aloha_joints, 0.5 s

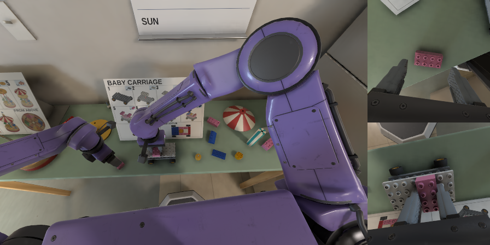R joints 131 -11 52 103 -32 -54 99, 358 81 75, 1 0 -100, 8 100 0, 31. L joints 139 77 30 139 61 89 -12, 341 270 76, 1 0 -100, -69 -73 -1, 76. Torso joints 694. Base. Camera 120 -8 618, 55 -7 -83, -12 -99 0
[2.418, 1.344, 0.532, 2.434, 1.060, 1.561, -0.210, 0.81, 2.289, -0.194, 0.906, 1.793, -0.558, -0.935, 1.732, 0.33, 0.694, 0.000, 0.000, 0.000]

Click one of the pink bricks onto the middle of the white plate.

[2.314, 1.316, 0.511, 2.400, 1.032, 1.445, -0.130, 0.81, 2.278, -0.198, 0.905, 1.779, -0.545, -0.952, 1.726, 0.21, 0.695, 0.000, 0.000, 0.001]
